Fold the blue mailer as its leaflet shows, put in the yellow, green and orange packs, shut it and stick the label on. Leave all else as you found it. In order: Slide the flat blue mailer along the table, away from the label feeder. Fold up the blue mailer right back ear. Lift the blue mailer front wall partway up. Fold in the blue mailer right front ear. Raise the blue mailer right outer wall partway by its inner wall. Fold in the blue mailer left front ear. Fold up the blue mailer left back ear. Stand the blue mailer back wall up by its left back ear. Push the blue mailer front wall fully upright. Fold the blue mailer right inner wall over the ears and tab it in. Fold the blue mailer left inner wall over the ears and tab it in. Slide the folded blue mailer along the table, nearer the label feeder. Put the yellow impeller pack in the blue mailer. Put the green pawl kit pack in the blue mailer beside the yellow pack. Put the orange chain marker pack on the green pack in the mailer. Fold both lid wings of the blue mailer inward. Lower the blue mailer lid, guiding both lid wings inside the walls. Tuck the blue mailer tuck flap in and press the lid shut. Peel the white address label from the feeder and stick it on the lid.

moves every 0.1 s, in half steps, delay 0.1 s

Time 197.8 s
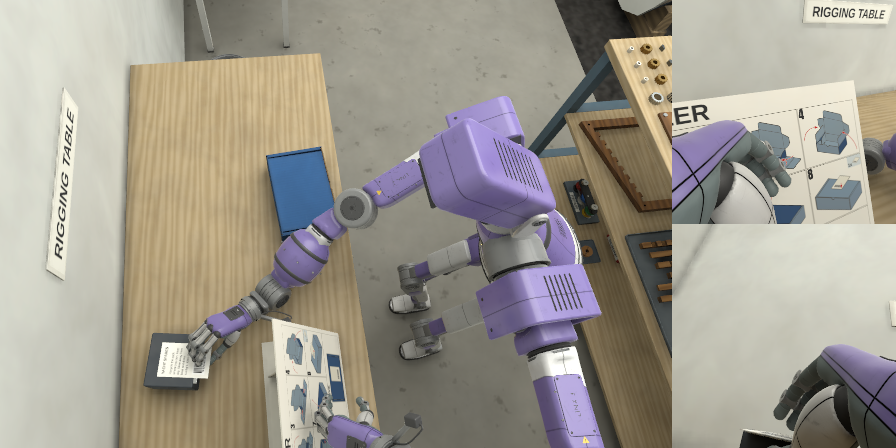C566 R443787297448541425448415490021t515529624i521567625m504564626r487566621e529758381 L521755273499582558600500501047t515484624i521422625m504422625r487422622e620719238

Rt500504500i500495500m500494500r500496500
Rt500504500i500494500m500494500r500496500
Ri500495500m500494500r500496500
Rt500504500i500494500m500494499r500496500
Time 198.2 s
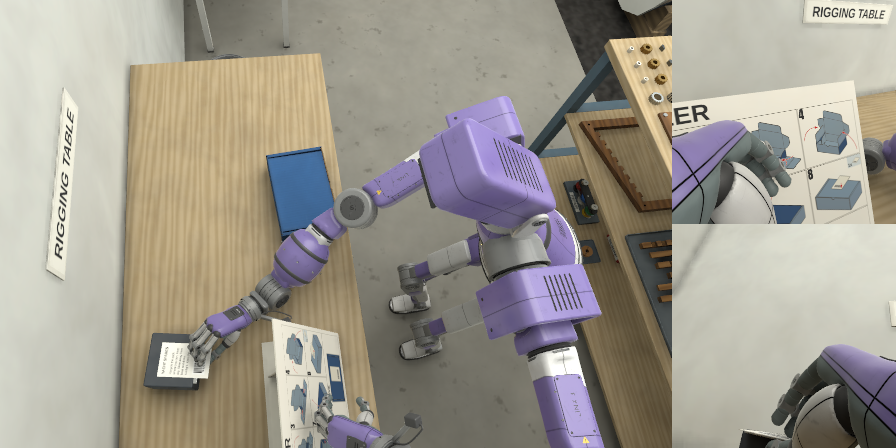C566 R443787297448541425448415490009t515534624i521559626m504558626r487562622e528758381 L521755273499582558600500501047t515484624i521422625m504422625r487422622e620719238

Rt500504500i500494500m500499499r500501500
Rt500504500i500494500
Rt500499500i500494500
Rt500503499i500498499m500496499r500499500
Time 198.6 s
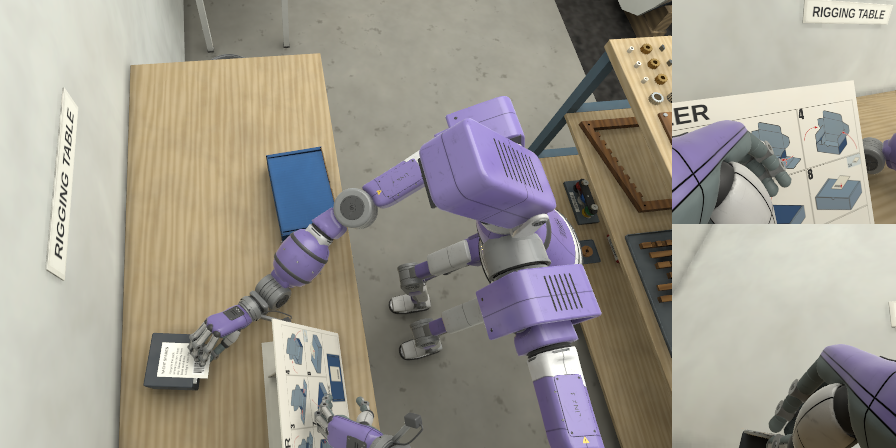C566 R443787297448541425448415490004t515537625i521553626m504558626r487563621e528758381 L521755273499582558600500501047t515484624i521422625m504422625r487422622e620719238

Rt501507498i500497498m500494499
Rt501511496i499496497m500493498
Rr500498500
hold
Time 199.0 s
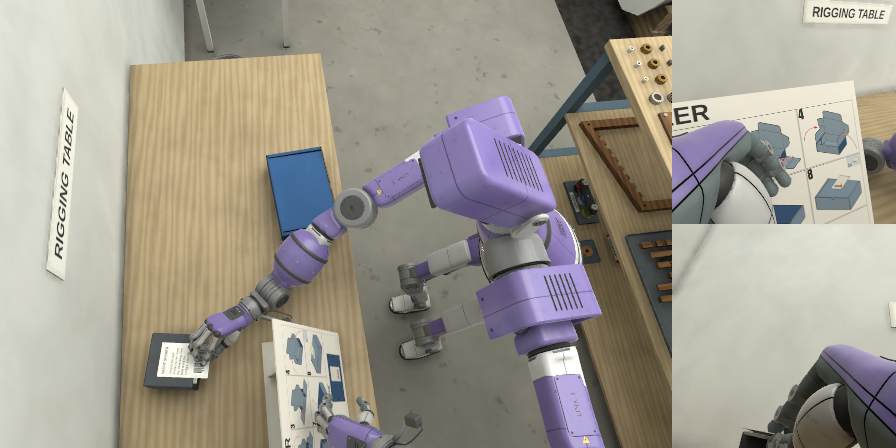C566 R443787297448541425448415490001t516539623i520553626m504557626r487561622e529758381 L521755273499582558600500501047t515484624i521422625m504422625r487422622e620719238

Rt500507498i500495497
Rt500506498i500494497r500498499
Rm501493497
hold
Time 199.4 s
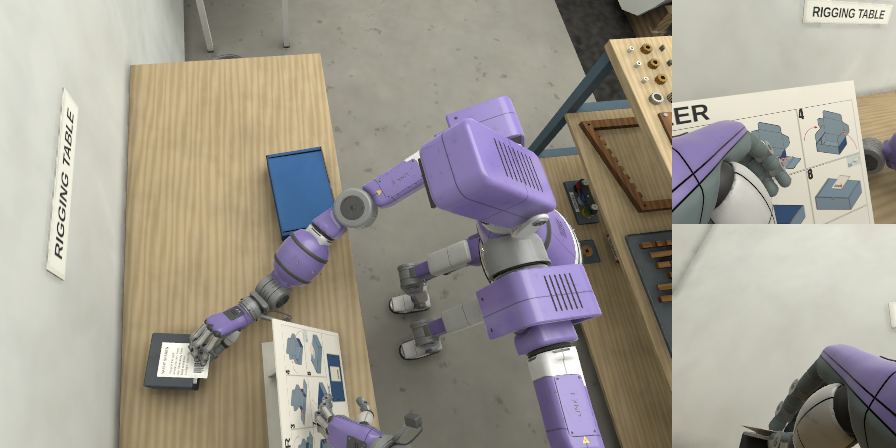C566 R443787297448541425448415490000t515540623i521552624m504557626r487560621e529758381 L521755273499582558600500501047t515484624i521422625m504422625r487422622e620719238

Ri500496499
hold
hold
R498492500
R496478499e490498521
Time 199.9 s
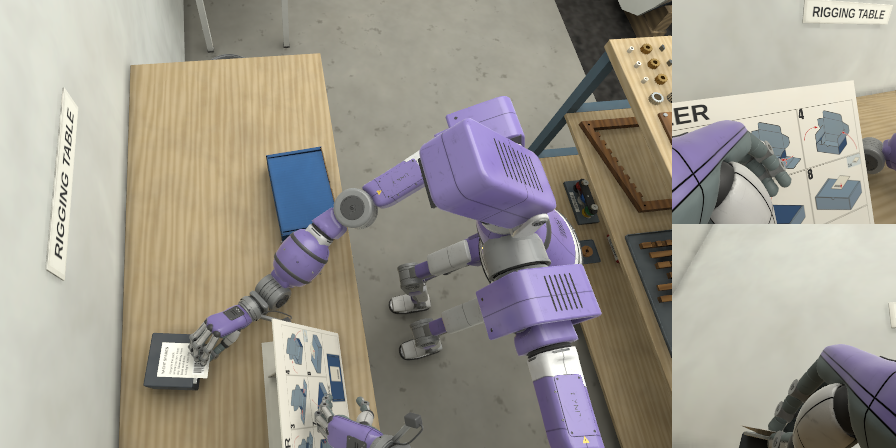C566 R443785297448541425448415490000t515540623i521552625m504554625r487559621e528758382 L521755273499582558600500501047t515484624i521422625m504422625r487422622e620719238

R492468501t500504499i500497499m500496498r501500500
R492464501
R487460502m499500500
R486458499
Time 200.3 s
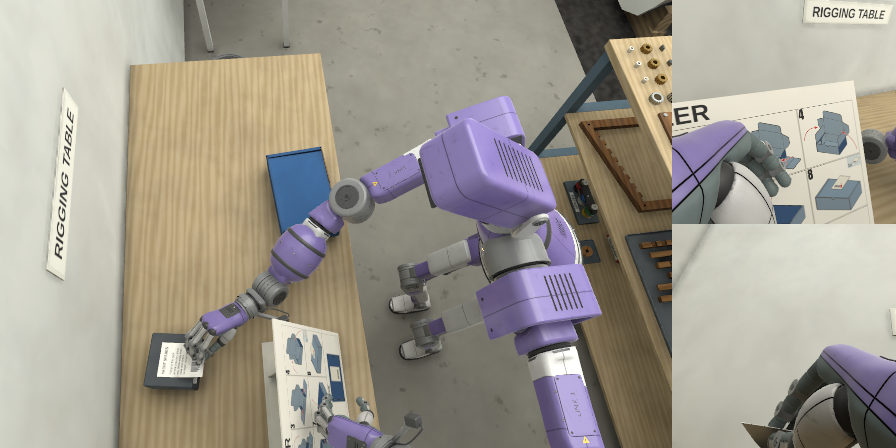C566 R441777297448541425448415490000t515540623i521552625m504553625r488559621e525756386 L521755273499582558600500501047t515484624i521422625m504422625r487422622e620719238

R486454501
R486446501
R495440503m501499500
R503436507e480478543
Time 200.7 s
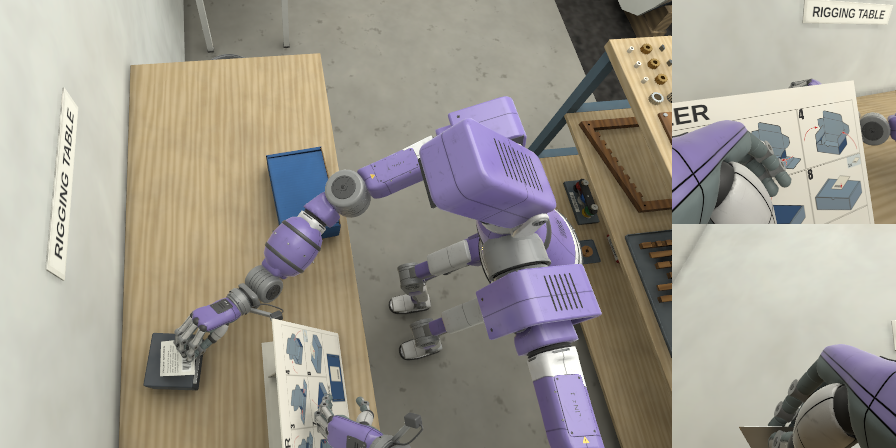C566 R439765297448541425448415490000t515540623i521552625m504553625r488559621e522751390 L521755273499582558600500501047t515484624i521422625m504422625r487422622e620719238

R503450527e481482558
R501468551t500505499e485490570
R499482575t500506498i499496498m500498499e489494585
R497488583t500505498e494496586
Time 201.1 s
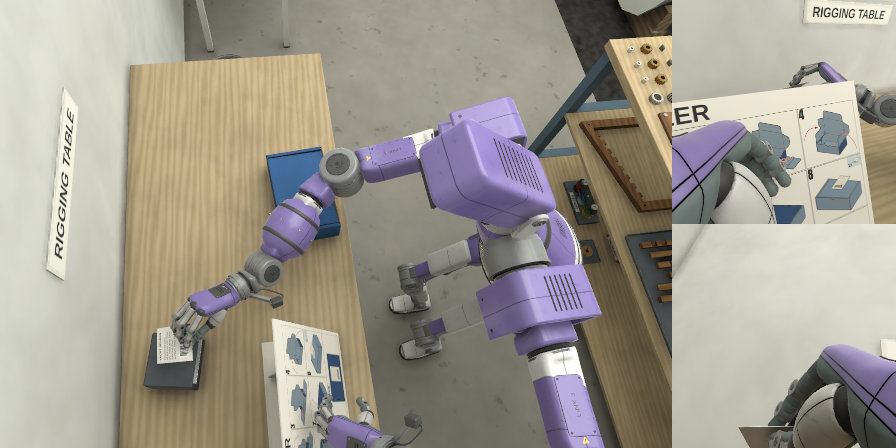C566 R439759307448541425448415490000t515540624i521552625m504553625r488559621e519749405 L521755273499582558600500501047t515484624i521422625m504422625r487422622e620719238

R498496555t500505498e498498555
R501498516i500496499
hold
R498500500
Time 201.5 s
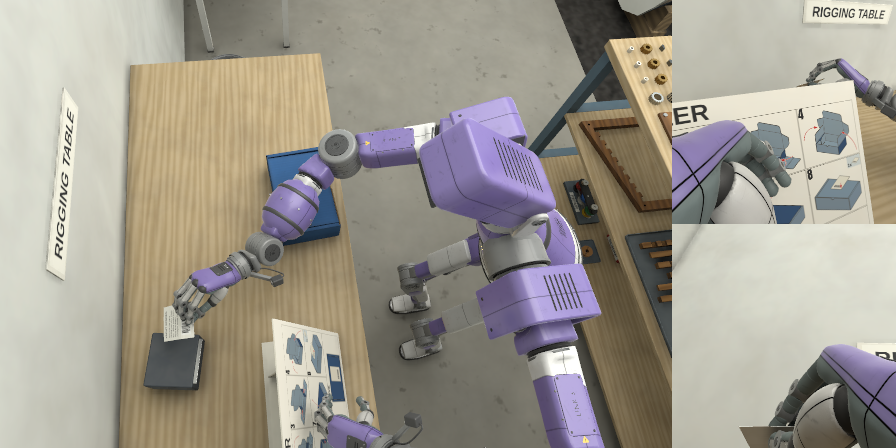C566 R439758314448541425448415490000t515540623i521552625m504553625r488559621e519748412 L521755272499582558600500501047t515484624i521422625m504422625r487422622e620719238

hold
R505502507498500500500 L500500510500502500500t500497500i500502500m500503500r500503500
R525502541498498500500 L503504549496514501500t500495500i500505500m500505500r500505500e480578496
R546502582498498500500 L504506592489524504500t500495500e453626500
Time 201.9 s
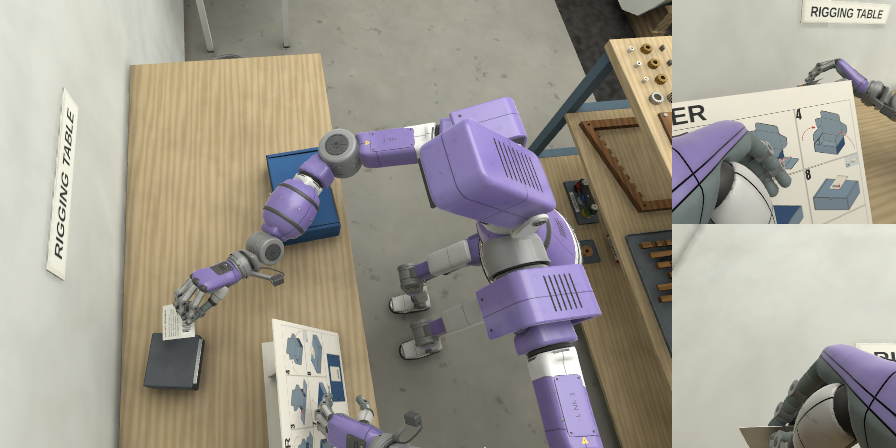C566 R441758318449541424448415490000t515540623i521552625m504553625r488559621e519749417 L522756277502582557600500497042t515482624i521424625m504425625r487424622e618726237

R556502604496496499500 L502504614484528507500t500496500i500504500m500505500r500505500
R562504607496496499500t500507498i499495498 L503504620484532507500t500496500i500504500m500505500r500505500
R563500603496496501500t500508497m500498499e545494612 L505504617487532506500i500504500m500505500r500505500
R561502599496494499500e550490603 L504506613487530504500t500496500i500504500m500505500r500505500
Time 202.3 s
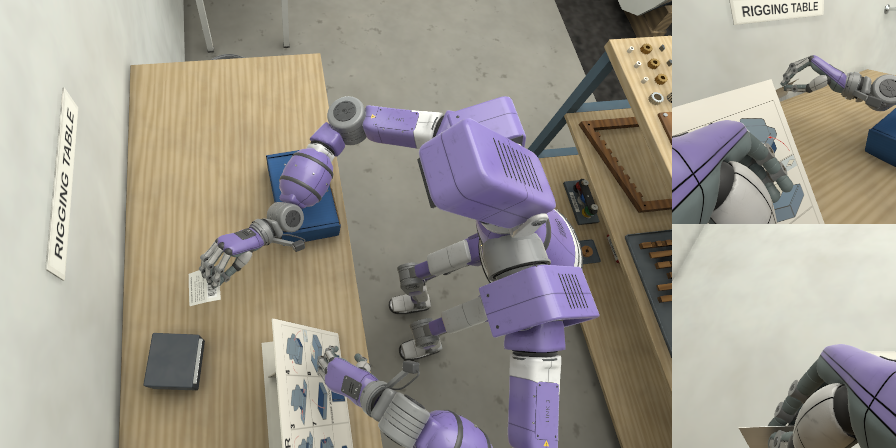C566 R454759340450539423448415491000t515540623i521552625m504553625r488559621e526749443 L522757302509588546597503474032t515477624i521430625m504431625r487430622e602746240

R561502602496494499500e557490600 L499506616487532506500t500496500i500504500m500505500r500505500
R561502602496494499500i500494498 L493508615487532506500t500496500i500504500m500505500r500505500
R561502602496496499500 L487510616487532506500t500496500i500504500m500505500r500505500
R559500600494496499500 L480512610489530506500t500496500i500504500m500505500r500505500
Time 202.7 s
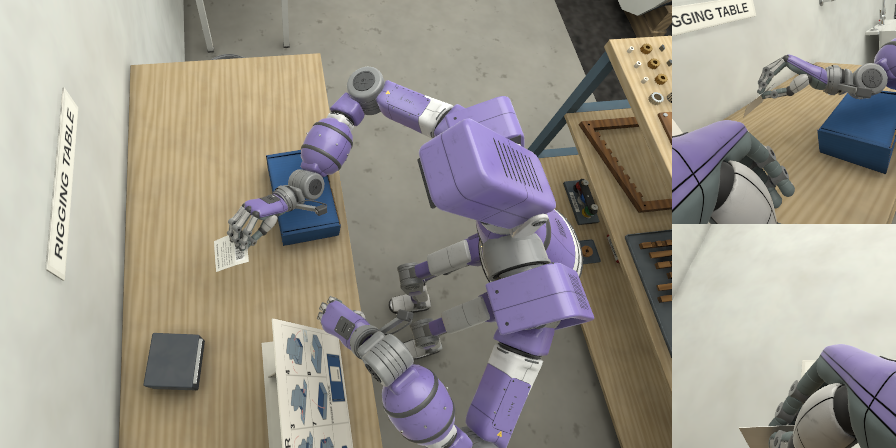C566 R467759362452537420448415492000t515540623i521551625m504553625r488559621e540746463 L521759326515593533587503452022t515473624i521434625m504437625r487436622e578754250

R561504602496494499500 L470516610489530506500t500496500i500504500m500505500r500505500
R561504602496494499500 L462516609487530506500t500496500i500504500m500505500r500505500
R563502603496494499500 L456518608487530506500t500496500i500504500m500505500r500505500
R561502601496494499500 L455518604489528506500t500496500i500504500m500505500r500505500
